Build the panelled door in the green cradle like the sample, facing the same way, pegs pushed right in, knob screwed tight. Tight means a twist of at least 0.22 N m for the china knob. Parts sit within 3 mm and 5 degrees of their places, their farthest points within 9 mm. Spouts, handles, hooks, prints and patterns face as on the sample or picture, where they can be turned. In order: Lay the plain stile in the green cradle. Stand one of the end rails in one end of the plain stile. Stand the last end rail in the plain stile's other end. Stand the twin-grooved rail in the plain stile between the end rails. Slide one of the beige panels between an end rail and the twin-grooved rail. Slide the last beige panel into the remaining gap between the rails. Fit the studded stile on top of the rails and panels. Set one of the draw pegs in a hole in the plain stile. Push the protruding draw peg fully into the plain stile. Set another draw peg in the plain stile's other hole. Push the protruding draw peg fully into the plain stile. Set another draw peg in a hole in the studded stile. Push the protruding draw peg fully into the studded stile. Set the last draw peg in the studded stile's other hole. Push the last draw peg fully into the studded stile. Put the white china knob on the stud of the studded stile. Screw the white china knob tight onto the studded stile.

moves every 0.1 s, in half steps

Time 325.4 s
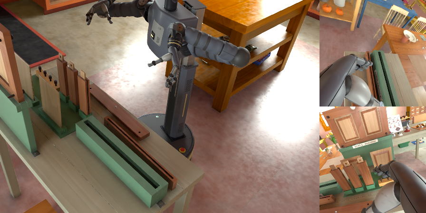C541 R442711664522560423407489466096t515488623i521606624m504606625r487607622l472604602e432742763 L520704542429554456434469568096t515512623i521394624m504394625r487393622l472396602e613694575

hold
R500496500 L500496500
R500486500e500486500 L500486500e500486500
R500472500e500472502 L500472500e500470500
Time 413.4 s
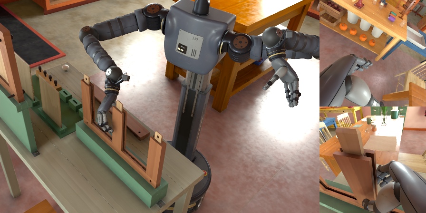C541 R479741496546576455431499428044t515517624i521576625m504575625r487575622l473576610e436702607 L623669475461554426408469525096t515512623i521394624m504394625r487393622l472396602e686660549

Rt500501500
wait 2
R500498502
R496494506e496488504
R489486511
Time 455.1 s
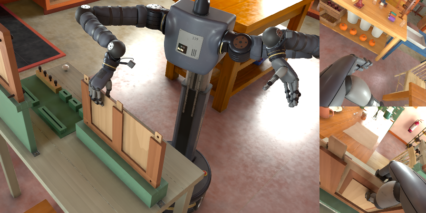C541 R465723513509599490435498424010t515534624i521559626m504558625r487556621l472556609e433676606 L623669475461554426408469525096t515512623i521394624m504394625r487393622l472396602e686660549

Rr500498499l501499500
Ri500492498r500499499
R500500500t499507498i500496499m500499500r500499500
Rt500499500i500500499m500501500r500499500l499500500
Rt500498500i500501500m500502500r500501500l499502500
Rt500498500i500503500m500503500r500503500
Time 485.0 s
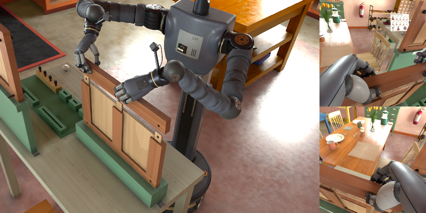C541 R454690522537586464430501429019t515529624i520564625m504564625r487564622l473563609e430677629 L485688491453572552575502566019t515471624i520436625m504437625r488438622l473440609e589703495

Rl500498500
hold
R502502500 L502500502500500502500
R502504502500502502500 L502504502
R502508504 L500510502498500502500
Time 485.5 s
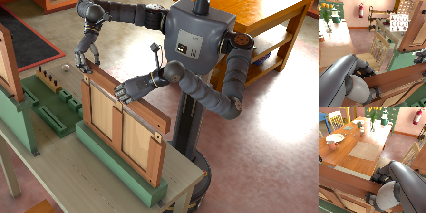C541 R454690522537586464430500429019t515529624i520563625m504564625r487564622l472563609e430677630 L485689491453571552576502565019t515471624i520436625m504437625r488438621l473440609e590704495

R502510504498502504500 L500512502498502504500
R502512504 L500512502
R502510502498502502500 L500510502
R502508502 L500508502498500502500
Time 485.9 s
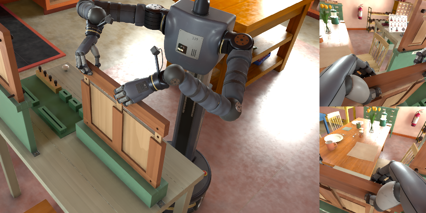C541 R454692522535586463429498429019t515529624i520563625m504564625r487563622l472563609e430678631 L484691491452571552576504565019t515471624i520436625m504437625r488438621l473440609e590707495

hold
hold
hold
R502502500 L502500500
R502504500 L502504500
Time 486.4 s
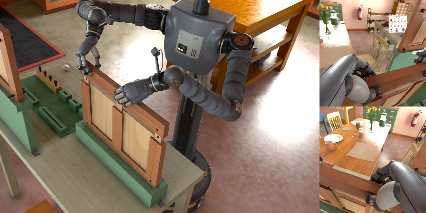C541 R454693522534586463429498429019t515529624i520563625m504564625r487563622l472563609e430679631 L484692491452571552576505564019t515471624i520436625m504437625r488438622l473440609e591707496

R502508500 L502506500
R500508500l501497499 L500506502
R500508502 L500508502
R500508502 L500506502
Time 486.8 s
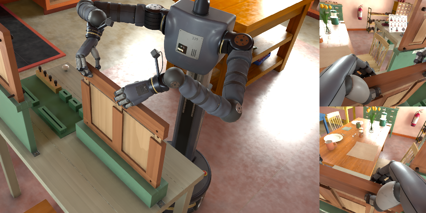C541 R454695522535586463429498429019t515529624i520563625m504563625r487563622l472563609e430679631 L485694491452571552576505564019t515471624i520436625m504437625r488438622l473440609e591708496

L502504502
R502504500
L500502500
hold
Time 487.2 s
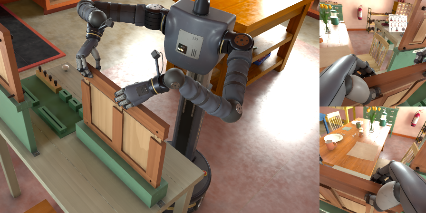C541 R455695522535586463429498429019t515529624i520563625m504563625r488563622l473562609e430679632 L485695491452571552576505564019t515471624i520436625m504437625r488438621l473440609e592709496

hold
Li501514496r500502499l501502499
R500502500t503528489i500487496m500493497r500496499l501498500 Lt503471489i500516495m500507497l501503499
R500504500t504533486i500484495m500491497r500495498 L500502502t503468487i500518494m500508497r500503499
R500506500t504534485i500484494 L500504502l501502499
R500508500i499483494 L500506500
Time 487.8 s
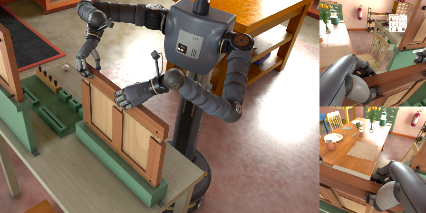C541 R454696523535586463429498429019t516530624i521563625m504563625r487563622l473563609e430680632 L485696491452571552576505564019t515470624i521436626m504437625r488438621l473440608e592709496

R500510498 L498508500
R500510498 L498510500
R500510500 L500512500
R500510500 L500516502
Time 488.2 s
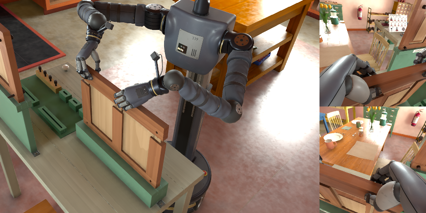C541 R454698523535586463429498429019t516530624i520563625m504563625r487563622l473563609e430680632 L485697491452571552576505564018t516470624i522436626m504437625r488438621l474440608e592710496

R498512500 L498514502
R500510500 L498514502
R500508500 L498512500
hold
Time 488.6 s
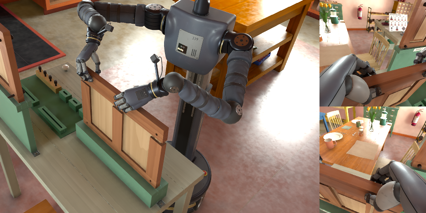C541 R454700523535586463429498429019t516530624i520563625m504563625r487563622l472563609e430681633 L485699491452571552576505564018t516470624i522436626m504437625r487438621l474440608e593712497

hold
hold
R500502498 L498508500i499519493m501508496l500501500
R500506498 L498512500
R500510500 L500516502
